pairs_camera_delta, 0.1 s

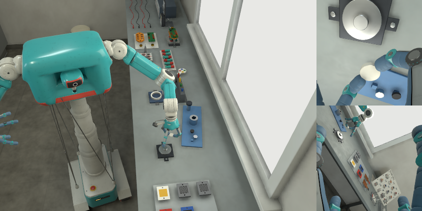R -637 102 1185, 97 -10 22, 24 38 -89, 126, tips 0 -73 123, 72 0 123, 0 72 123, -72 0 123. L 73 165 1490, 5 78 62, -87 -27 42, 21, tips 0 18 111, 90 0 113, 0 -16 111, -89 0 115. Base. Camera 1240, 0 -73 -68

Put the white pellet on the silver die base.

R: position x=+0 y=+0 z=+0 rotation rx=+0.0 ry=+0.0 rz=-0.1 | L: position x=-29 y=+27 z=-8 rotation rx=+3.8 ry=-2.3 rz=+2.4 grip=-3 thumb thumb_x=+0 thumb_y=-1 thumb_z=+0 index index_x=+1 index_y=+0 index_z=+0 middle middle_x=+0 middle_y=+2 middle_z=-1 ring ring_x=-4 ring_y=+0 ring_z=-3 | base forward=+0 left=+0 turn_left=+0.0
